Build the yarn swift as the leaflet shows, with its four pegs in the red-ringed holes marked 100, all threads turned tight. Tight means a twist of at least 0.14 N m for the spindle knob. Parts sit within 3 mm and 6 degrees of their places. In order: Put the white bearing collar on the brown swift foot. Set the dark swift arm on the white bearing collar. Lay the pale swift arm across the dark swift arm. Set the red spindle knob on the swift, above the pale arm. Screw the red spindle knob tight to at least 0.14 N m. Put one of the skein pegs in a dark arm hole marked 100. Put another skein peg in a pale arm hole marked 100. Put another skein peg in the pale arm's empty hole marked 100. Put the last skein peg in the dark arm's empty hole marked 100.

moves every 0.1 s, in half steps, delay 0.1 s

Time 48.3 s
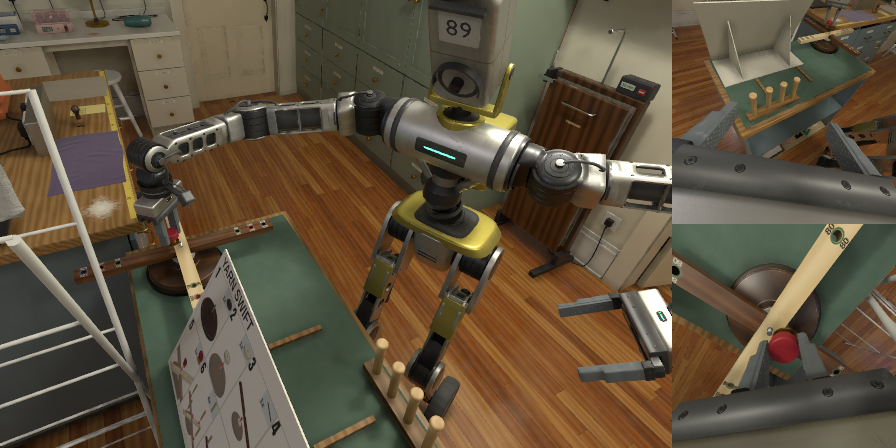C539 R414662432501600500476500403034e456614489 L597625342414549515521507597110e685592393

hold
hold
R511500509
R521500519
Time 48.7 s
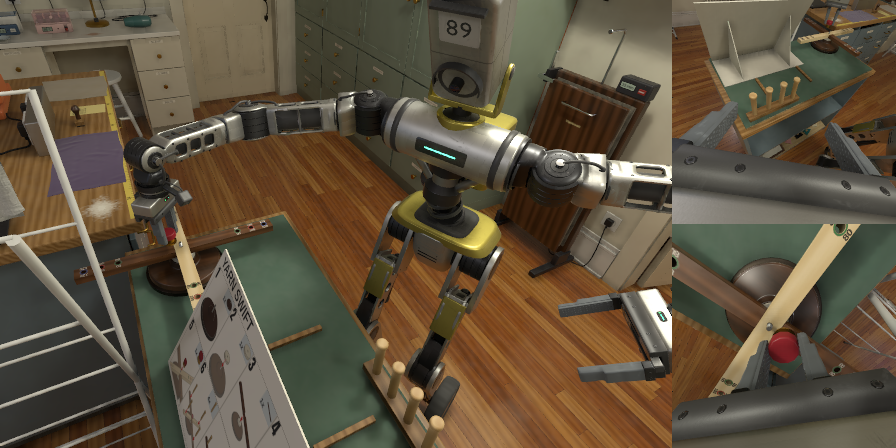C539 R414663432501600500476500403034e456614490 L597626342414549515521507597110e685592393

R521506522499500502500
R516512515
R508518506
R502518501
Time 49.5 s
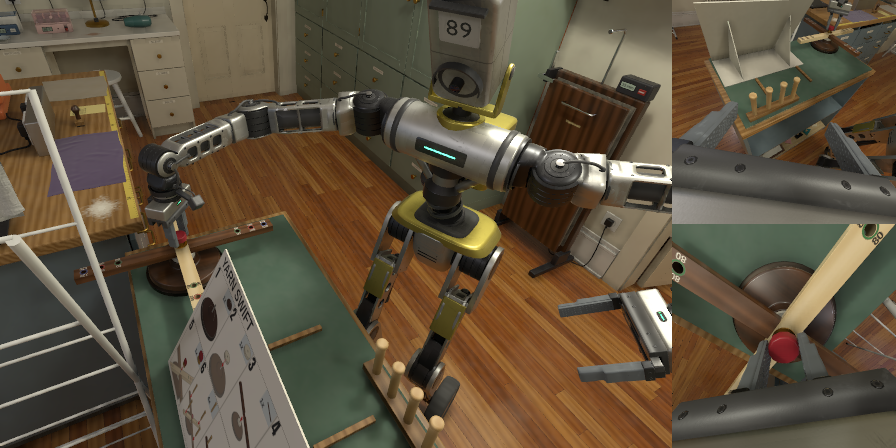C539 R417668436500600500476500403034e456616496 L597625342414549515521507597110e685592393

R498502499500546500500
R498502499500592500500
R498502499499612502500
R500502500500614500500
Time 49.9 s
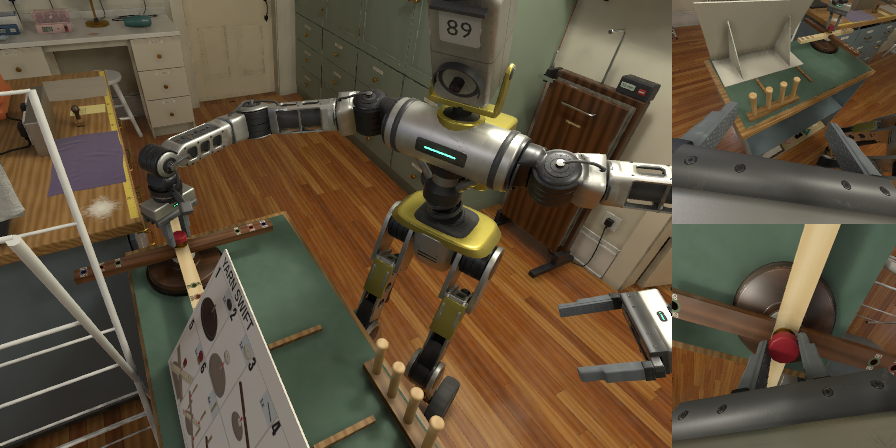C539 R417668436500600500431500428034e456617496 L597625342414549515521507597110e685592393

R500502500500614500500
R500502500500614500500
R500502500500614500500
R500502500500614500500
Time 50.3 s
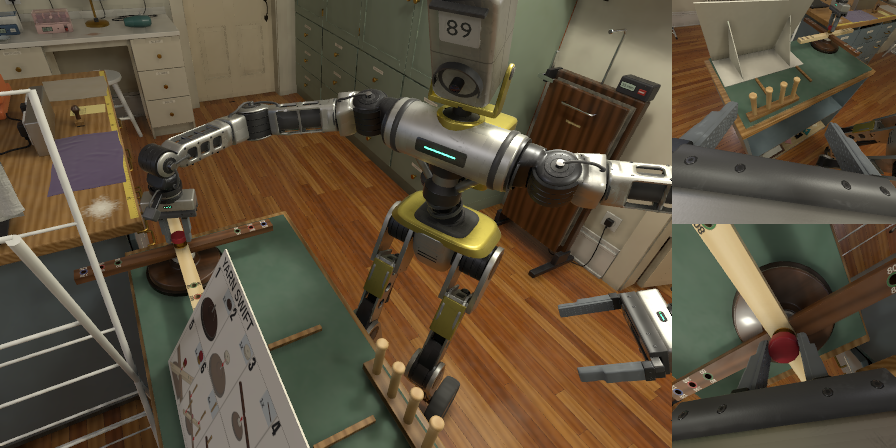C539 R417668436500600500400500492034e456618496 L597625342414549515521507597110e685592393

R500502500500614500500
R500502500500614500500
R500502500500614500500
R500502500500614500500
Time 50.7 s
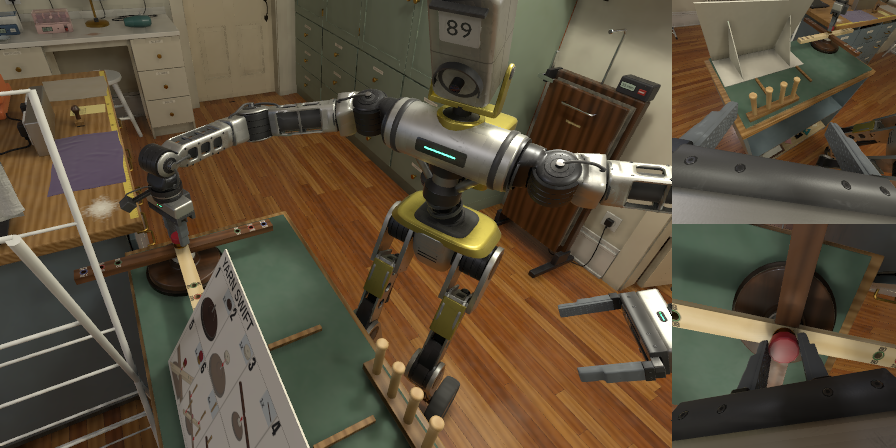C539 R417668436500600500427500569034e457619496 L597625342414549515521507597110e685592393

R500502500500614500500
R500502500500614500500
R501502498500614500500
R501502498500614500500
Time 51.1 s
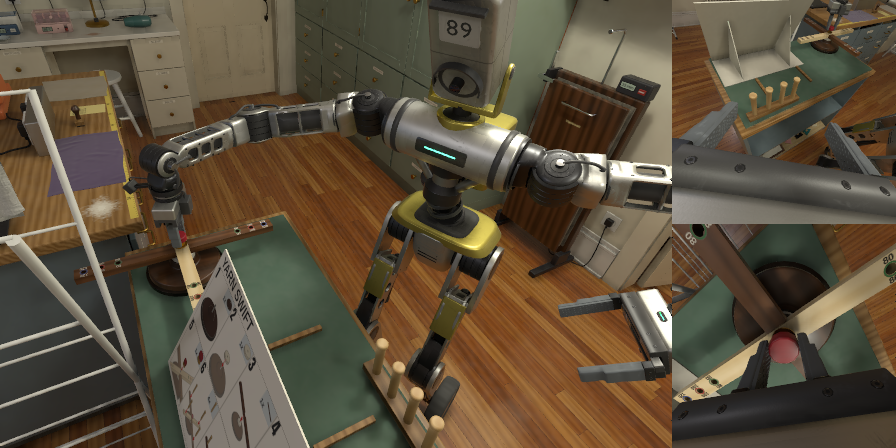C539 R417668436500600500502500600034e457620496 L597625342414549515521507597110e685592393

R501502498500614500500
R500502500500614500500
R500502500498614499500
R501502498498614499500
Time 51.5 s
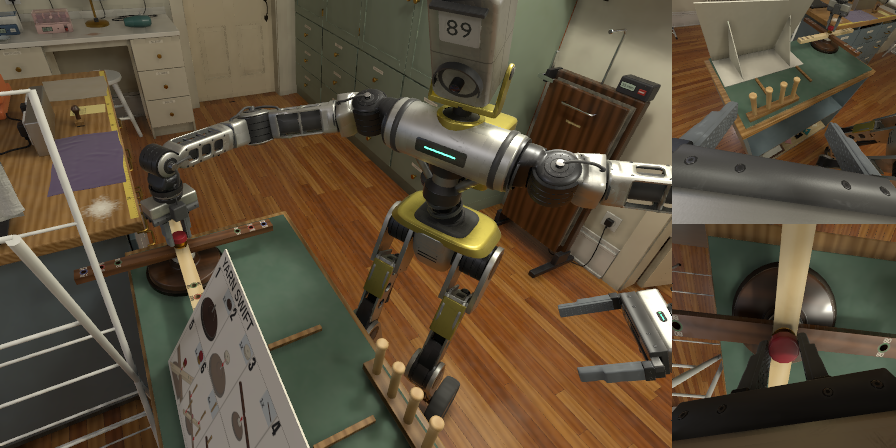C539 R417668436500600500582500558034e457621495 L597625342414549515521507597110e685592393

R501502498501614498500
R500502497501608498500
R501502498498582499500
R500502500498550499510
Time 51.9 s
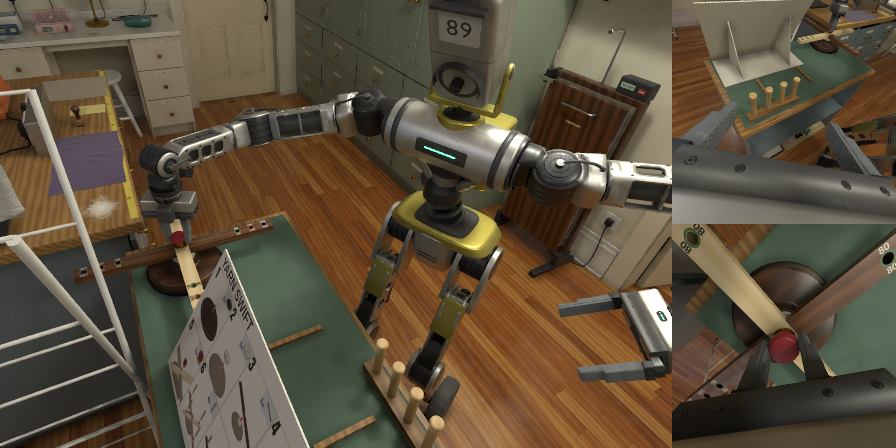C539 R417668436500600500600500493034e457622495 L597625342414549515521507597110e685592393

R500502500500524500500
hold
hold
R500500500
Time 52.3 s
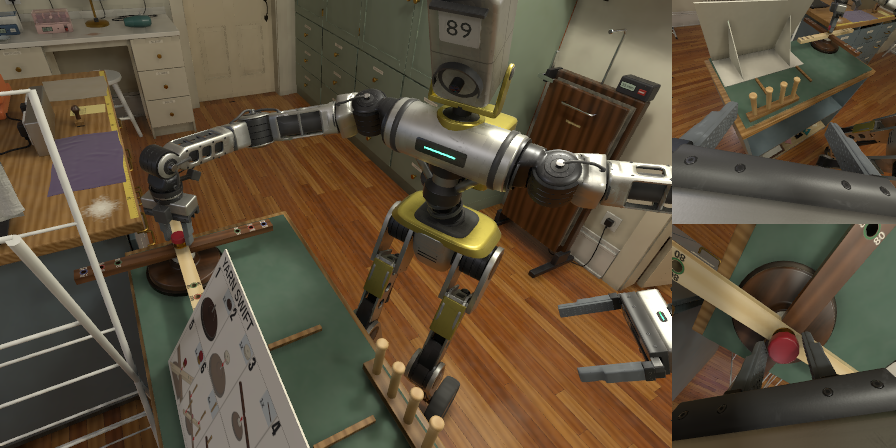C539 R417668436500600500597500477044e457623495 L597625342414549515521507597110e685592393

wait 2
R498500499498454499500
R498500499500406500500
R500500500500388500500
R500498500500386500500
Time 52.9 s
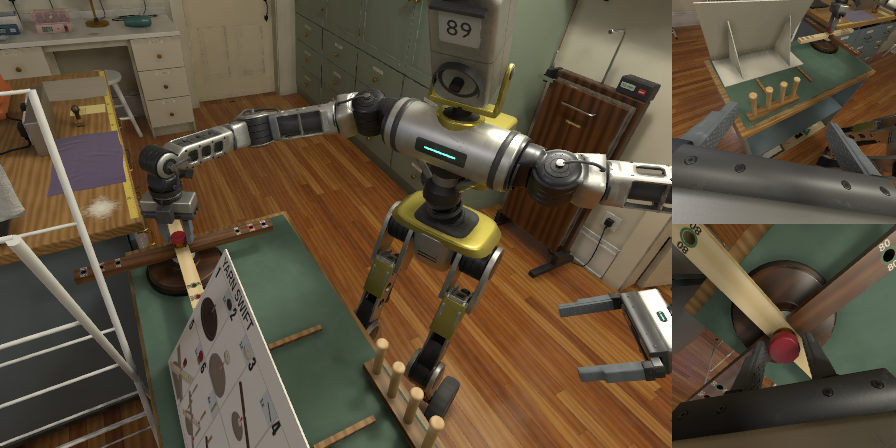C539 R417669436500600500598500520044e457622495 L597625342414549515521507597110e685592393

R500500500500386500500
R500500500500386500500
R500500500500386500500
R500498500500386500500
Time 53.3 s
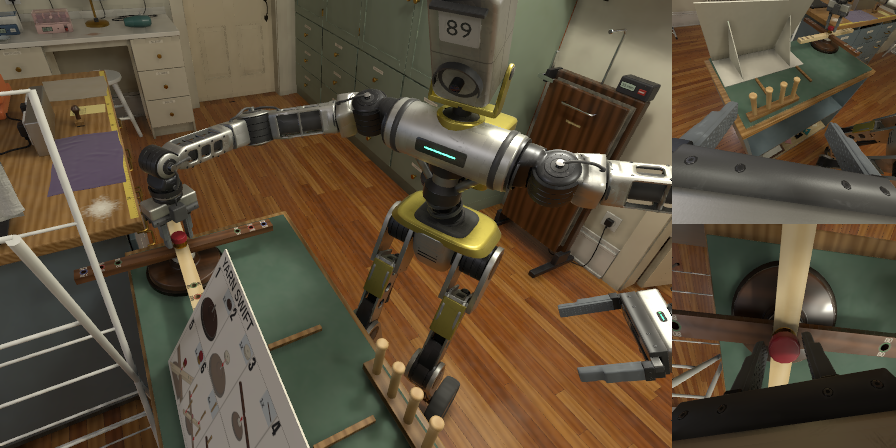C539 R417668436500600500551500586044e457621495 L597625342414549515521507597110e685592393

R500500500500386500500
R500500500500386500500
R500500500500386500500
R500500500500386500500
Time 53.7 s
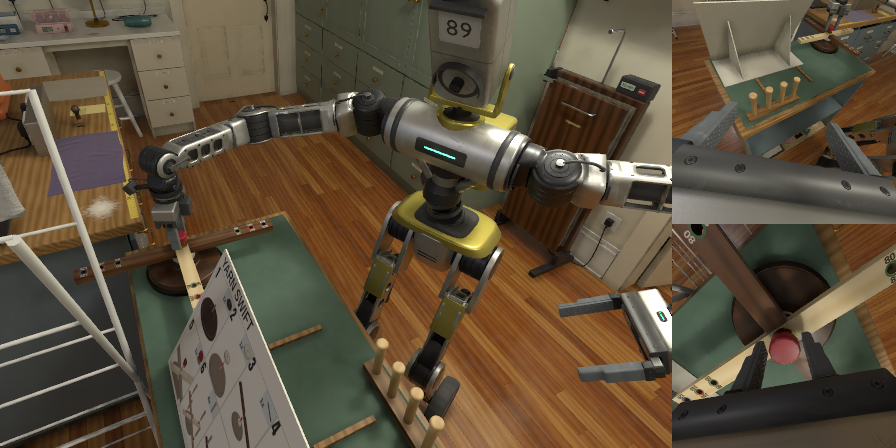C539 R417668436500600500481500598044e457620495 L597625342414549515521507597110e685592393

R500500500498386499500
R500500500498386499500
R500500500499386502500
R500500500499386502500
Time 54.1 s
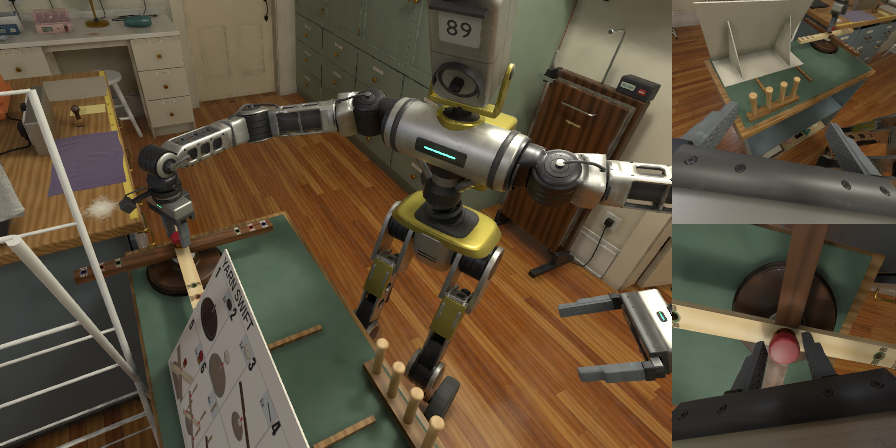C539 R417668436500600500410500543044e457619496 L597625342414549515521507597110e685592393

R500500500500386500500
R500500500500386500500
R500500500500386500500
R500500500500386500500
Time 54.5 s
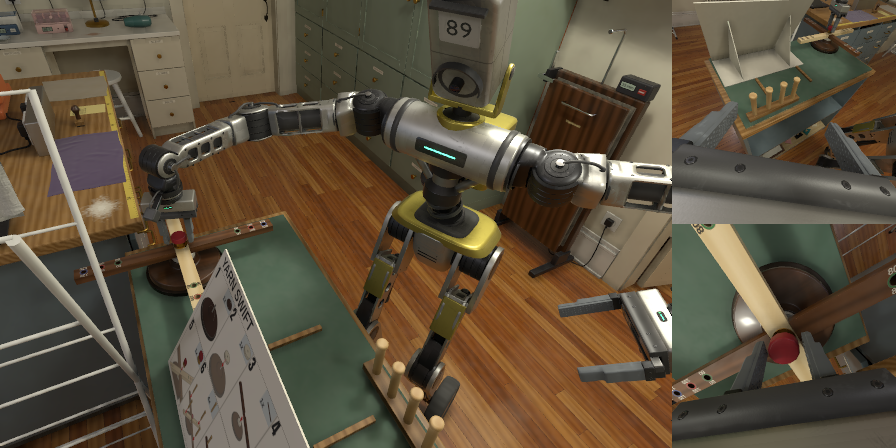C539 R417668436500600500404500472044e457618496 L597625342414549515521507597110e685592393

R500500500500386500500
R500500500500386500500
R500500500500386500500
R500500500500386500500
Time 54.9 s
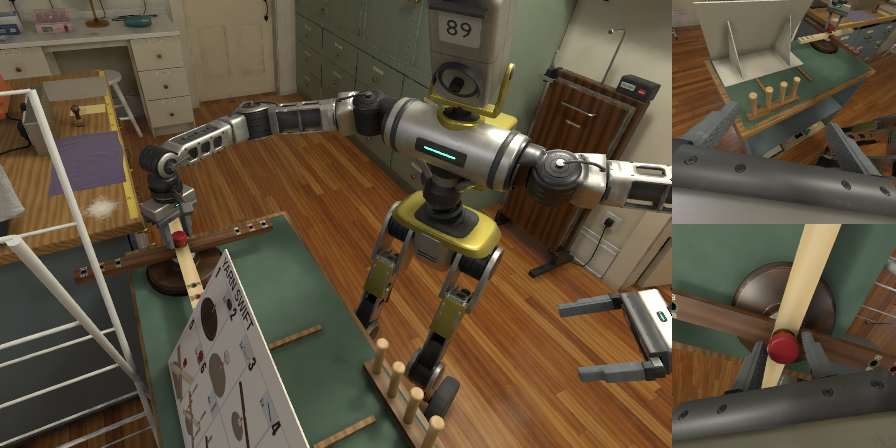C539 R417668436500600500457500410044e456617496 L597625342414549515521507597110e685592393

R499498502500386500500
R499498502500388500500
R500500500500400500500
R500502500500420500500
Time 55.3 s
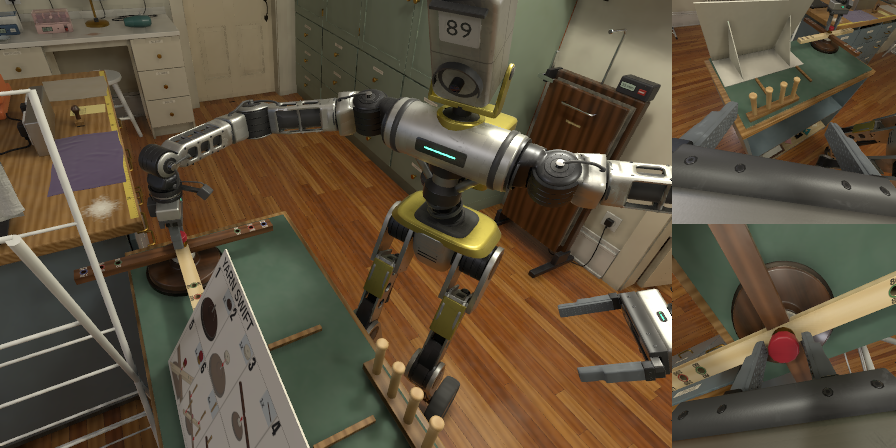C539 R417668436500600500537500407044e456617496 L597625342414549515521507597110e685592393

R500500500500454500500
hold
R500500500500498500500
R500500500500500500484
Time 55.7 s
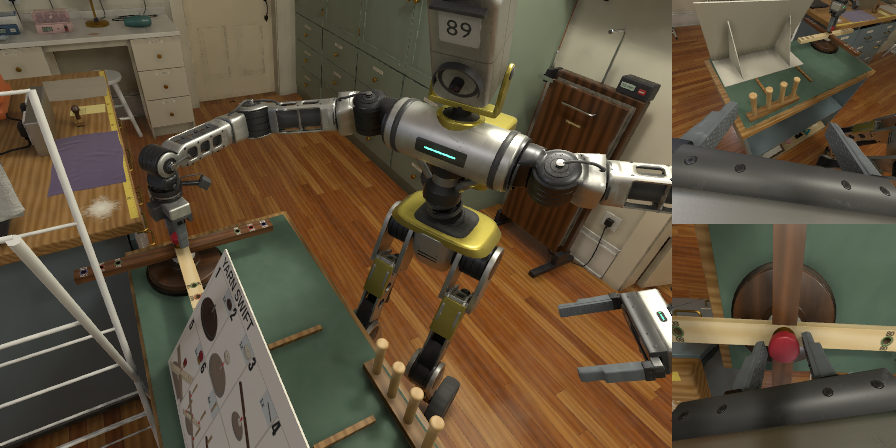C539 R417668436500600500569500427044e456616496 L597625342414549515521507597110e685592393

hold
hold
hold
R500500500500508500500
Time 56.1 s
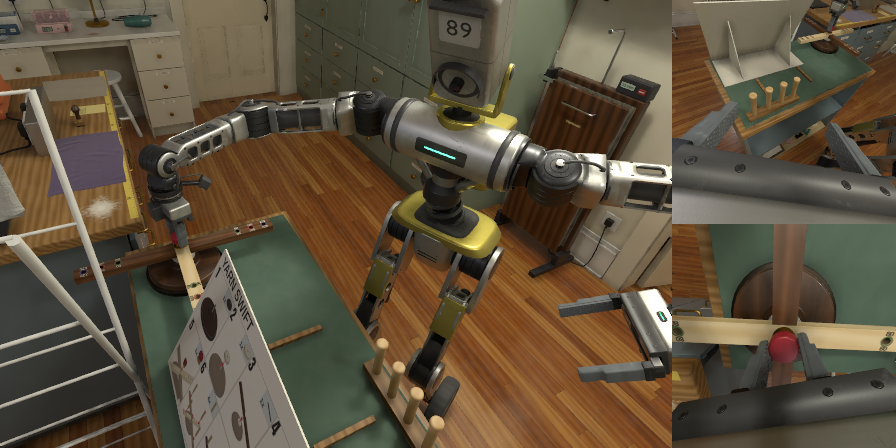C539 R417668436500600500569500428034e456616496 L597625342414549515521507597110e685592393

R500500500500546500492
R500500500500588500500
R500500500500610500500
R501500498500614500500
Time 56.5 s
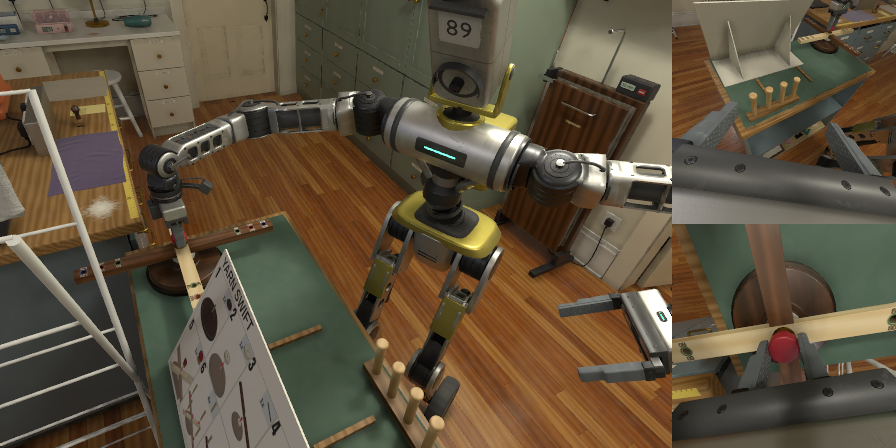C539 R417668436500600500533500405034e456617496 L597625342414549515521507597110e685592393

R501500498500614500500e500496500
R501500498500614500500
R501500498500614500500
R501500498500614500500
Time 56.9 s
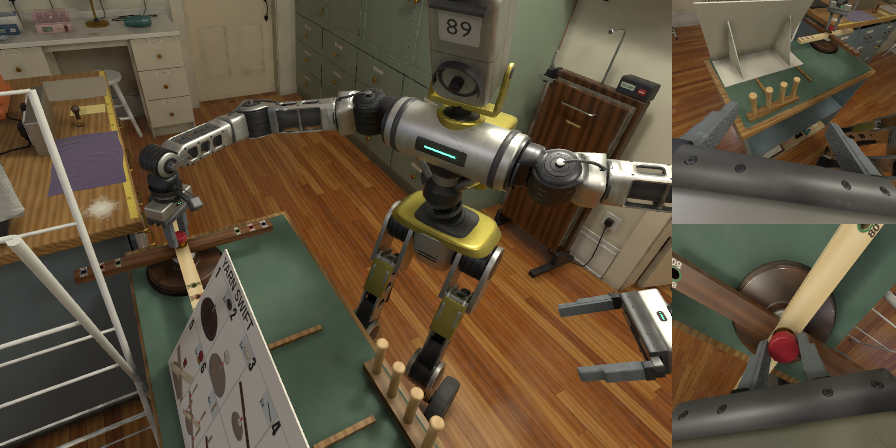C539 R417668436500600500461500408034e456616496 L597625342414549515521507597110e685592393

R501500498500614500500
R501500498498614499500
R501500498498614499500
R500500497500614500500
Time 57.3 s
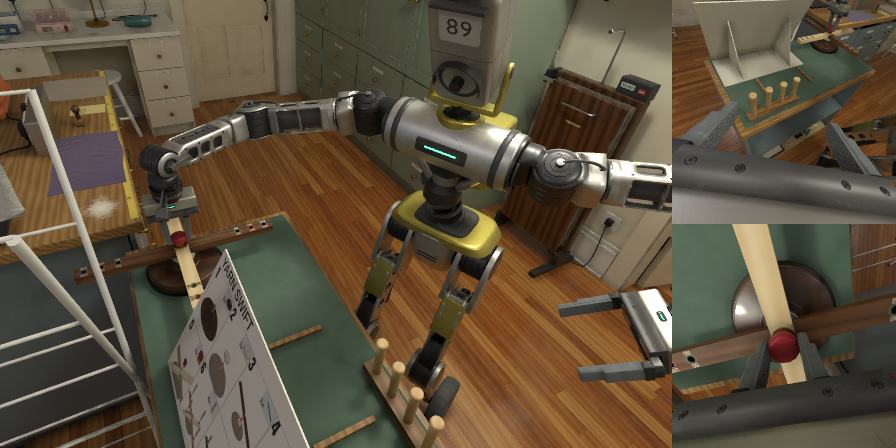C539 R417668436500600500403500477034e457618496 L597625342414549515521507597110e685592393

R500500497500614500500
R500500497500614500500
R500500497500614500500
R500500497498614499500
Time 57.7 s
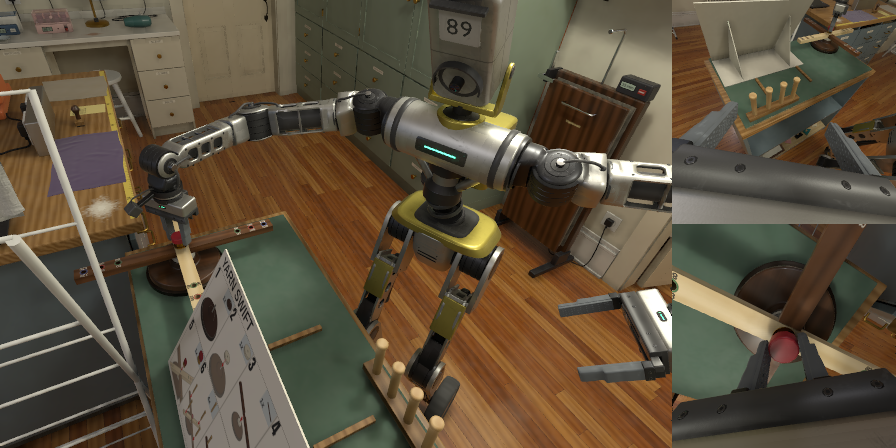C539 R417668436500600500417500556034e457619496 L597625342414549515521507597110e685592393

R500500497500614500500
R498500499500614500500
R498500499500614500500
R498500499500616500500
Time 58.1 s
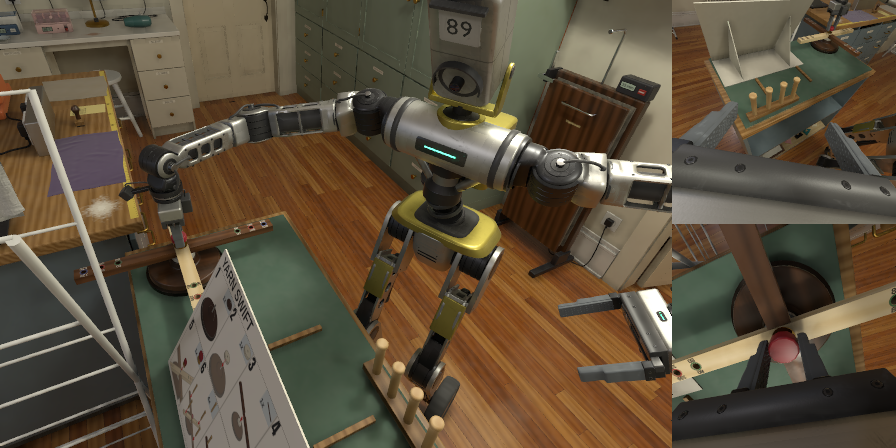C539 R417668436500600500475500597034e457619495 L597625342414549515521507597110e685592393

R498500499500616500500
R498500499500614500500
R498500499500614500500
R498500499500614500500
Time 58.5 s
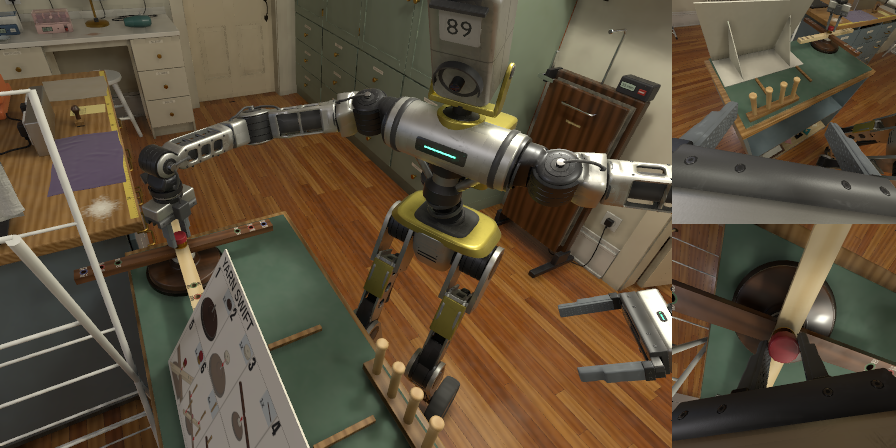C539 R417668436501600500556500583034e457621495 L597625342414549515521507597110e685592393

R498500499500614500500
R500500500500612500500
R500500500500602500500
R500500500500584500510
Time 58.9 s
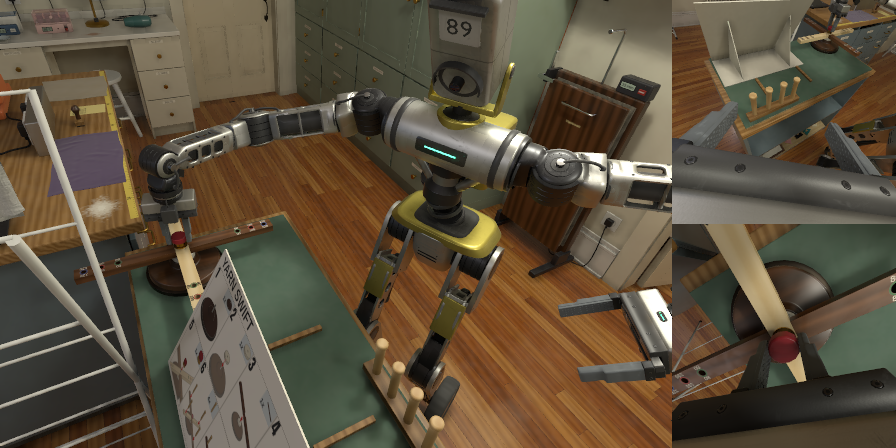C539 R417668436500600500599500515034e457622495 L597625342414549515521507597110e685592393

R500500500500550500500
hold
hold
hold
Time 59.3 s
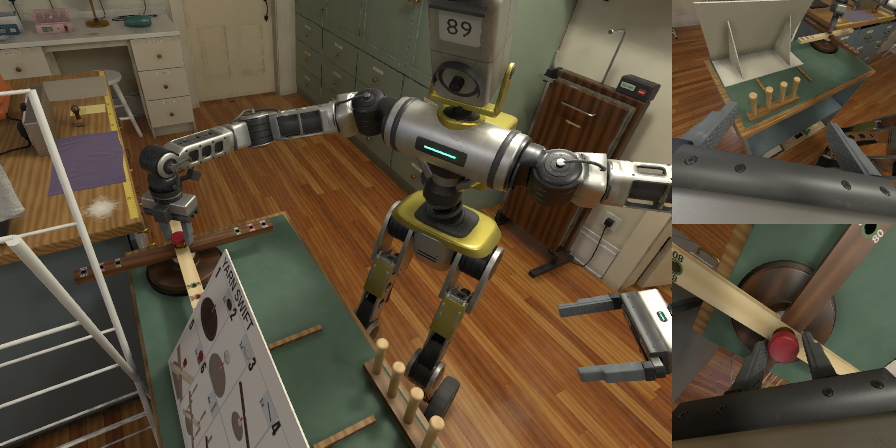C539 R417668436500600499597500476044e457623495 L597625342414549515521507597110e685592393

hold
R500500500500454500500
R500500500500408500500
R500500500500388500500
R500500500500386500500
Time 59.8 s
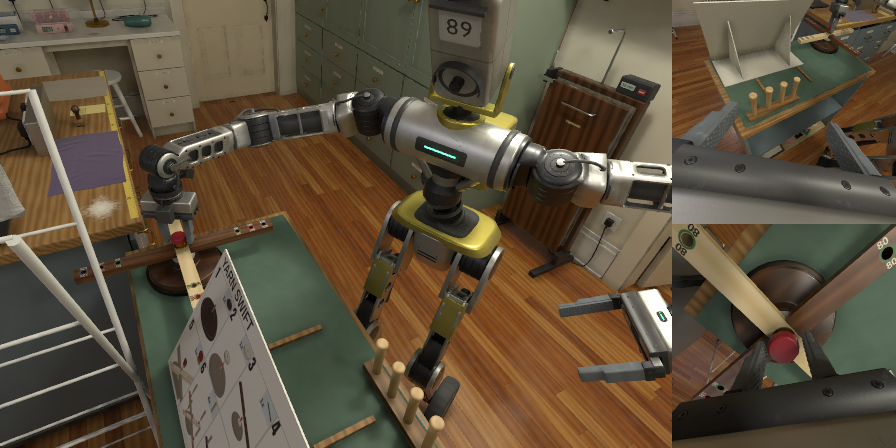C539 R417668436500600500600500508044e457622495 L597625342414549515521507597110e685592393

R500500500500386500500
R500500500500386500500
R499500502499386502500
R499500502499386502500
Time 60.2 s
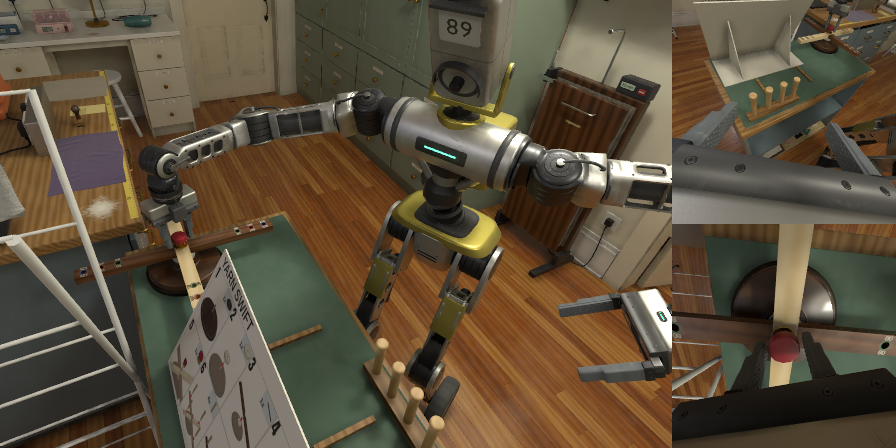C539 R417669436501600500553500585044e457621495 L597625342414549515521507597110e685592393

R500500500500386500500
R501500498500386500500
R501500498500386500500
R500500500500386500500
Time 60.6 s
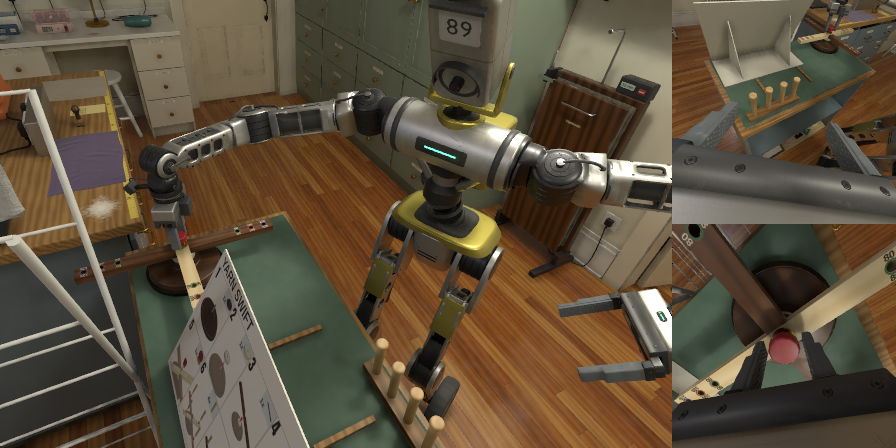C539 R417669436500600500483500599044e457620495 L597626342414549515521507597110e685592393

R500500500500386500500
R500500500500386500500
R500498500500386500500
R500500500500386500500
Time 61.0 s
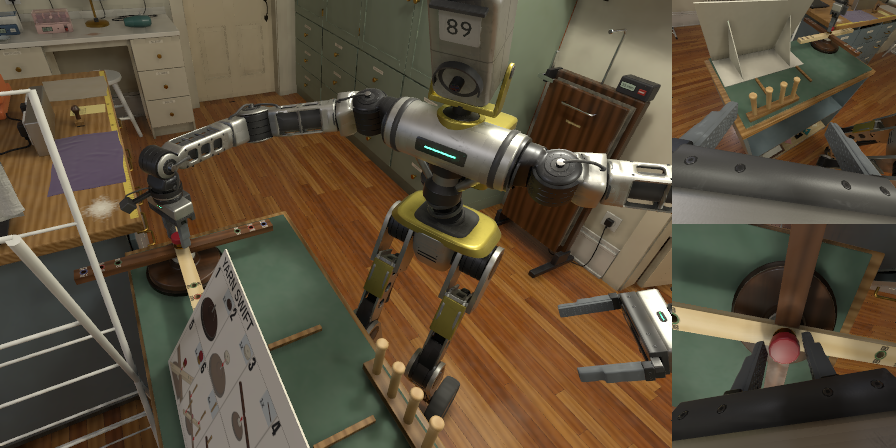C539 R417669436500600500416500554044e457619495 L597625342414549515521507597110e685592393

R500500500498386499500
R500500500498386499500
R499500502500386500500
R500500500499386502500
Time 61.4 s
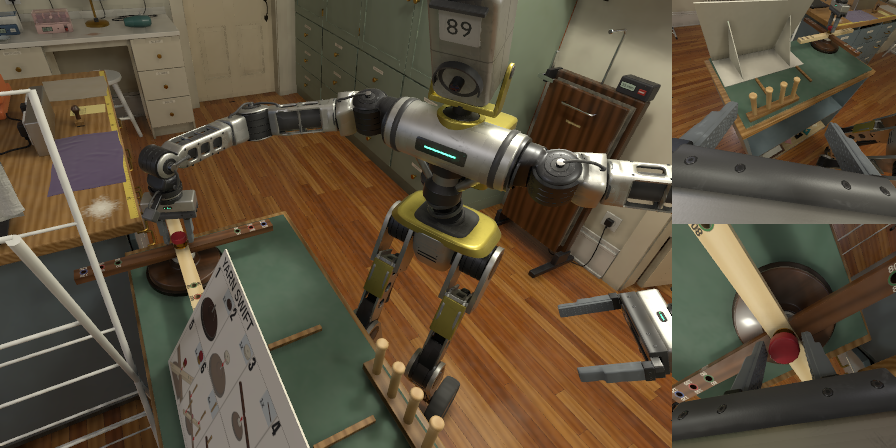C539 R417669436501600500407500464044e457618496 L597625342414549515521507597110e685592393

R500500500499386502500
R500500500500386500500
R500500500500386500500
R500500500500386500500
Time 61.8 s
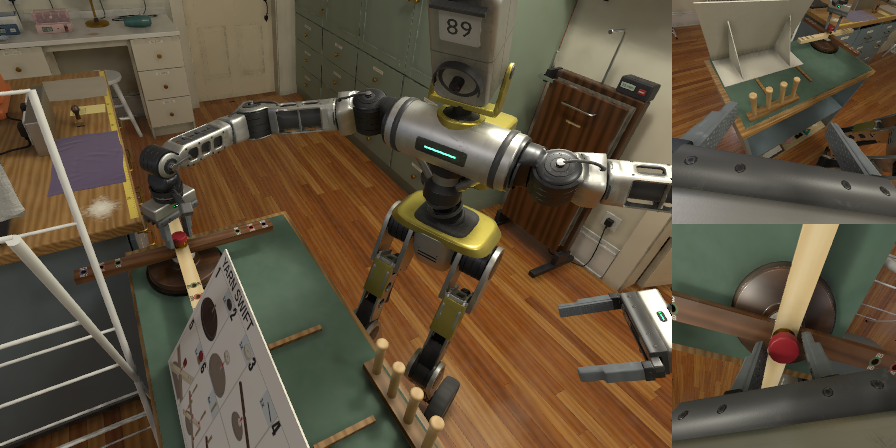C539 R417668436500600500455500411044e456617496 L597625342414549515521507597110e685592393

R500500500500386500500
R500500500500388500500
R500500500500400500500
R500500500500418500500
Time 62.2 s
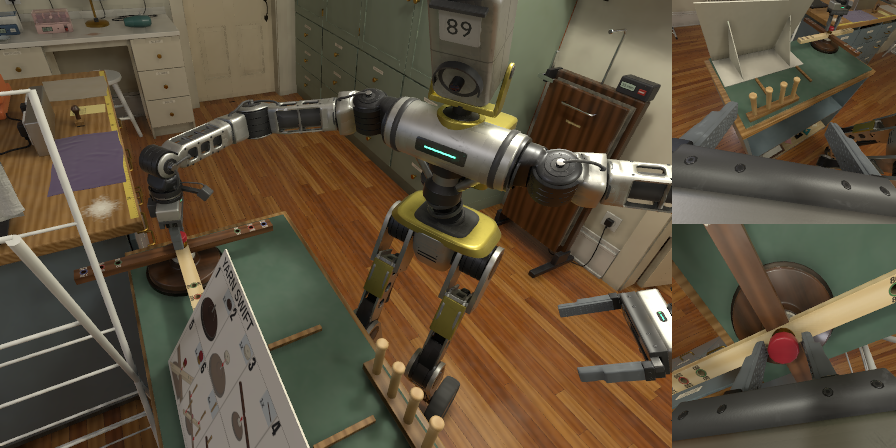C539 R417669436500600500544499410044e456616496 L597625342414549515521507597110e685592393

R500500500500452500500
R500500500500482500500
hold
R500500500500500500484
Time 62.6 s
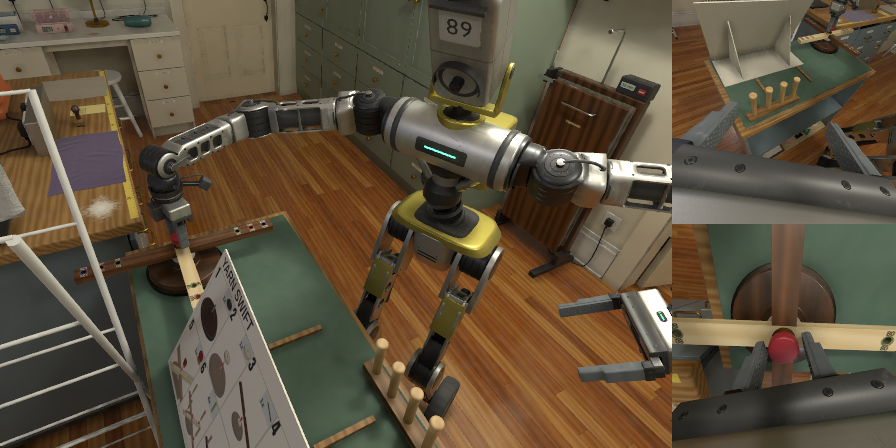C539 R417669436500600500568499427044e456616496 L597625342414549515521507597110e685592393

hold
hold
hold
R500500500500508500492
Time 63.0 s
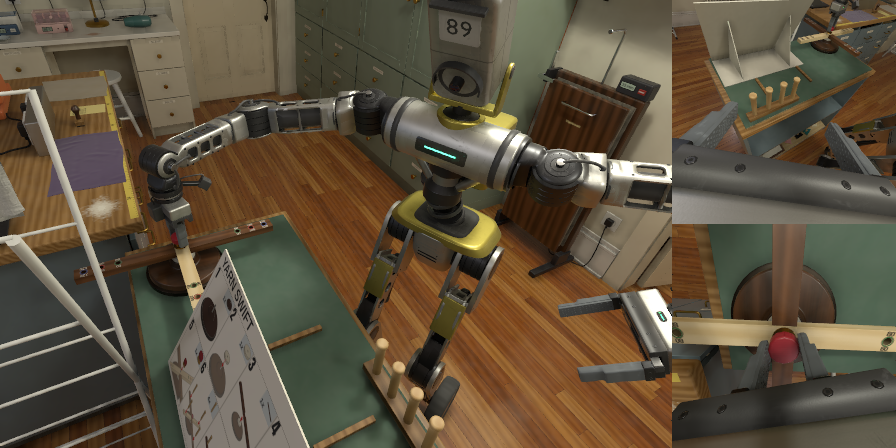C539 R417669436500600500568500427034e456616496 L597625342414549515521507597110e685592393

R500500500500546500500
R500500500500588500500
R500500500500610500500
R500500500500614500500
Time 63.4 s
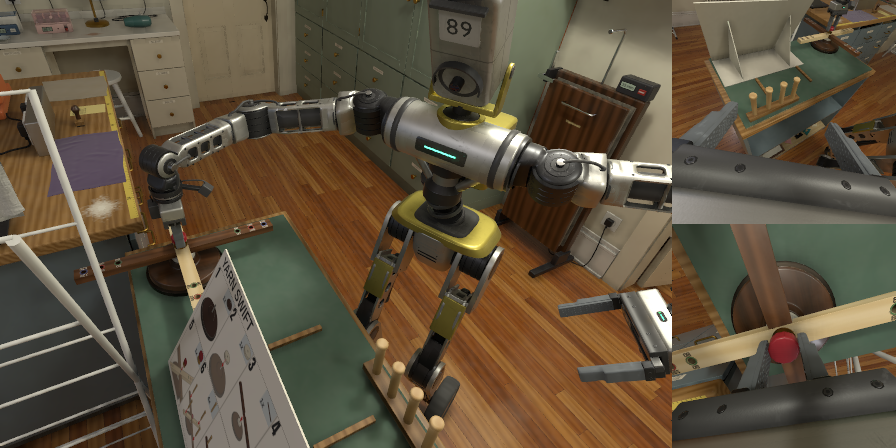C539 R417669436500600500532500405034e456617496 L597625342414549515521507597110e685592393

R500500500500614500500
R500500500500614500500
R500500500500614500500
R501500498501614498500e500494500
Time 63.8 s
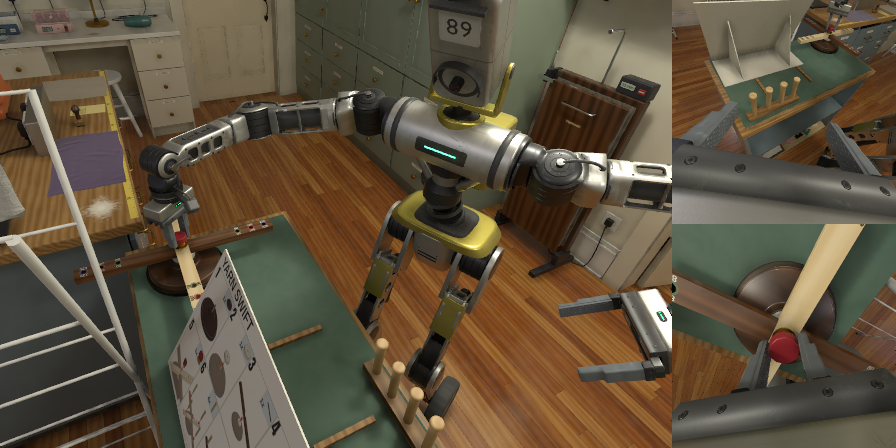C539 R417669436500600500443500418034e457618496 L597625342414549515521507597110e685592393

R501500498501616498500
R500500500500616500500
R500500500500614500500
R500500500501614498500
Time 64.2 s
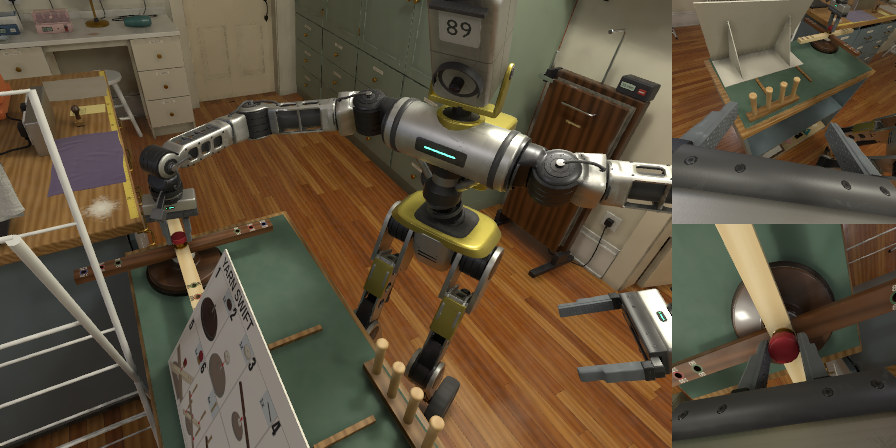C539 R417669436500600500401500488034e456617496 L597625342414549515521507597110e685592393

R500500497500614500500
R500500497498614499500
R500500497498614499500
R498500499500614500500
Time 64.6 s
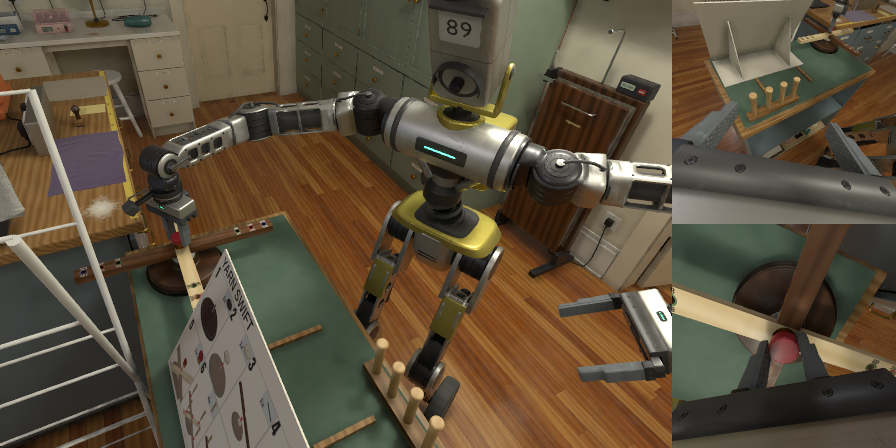C539 R417669436500600500424500565034e457618496 L597625342414549515521507597110e685592393

R498500499500614500500
R498500499500614500500
R498500499500614500500
R498500499500614500500
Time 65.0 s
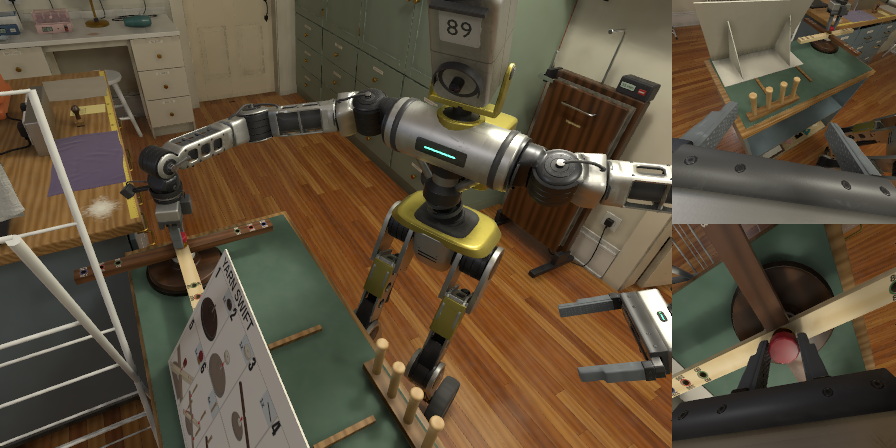C539 R417669436500600500497500600034e457619495 L597625342414549515521507597110e685592393

R498500499500616500500
R498500499500616500500
R498500499500614500500
R500500500500614500500
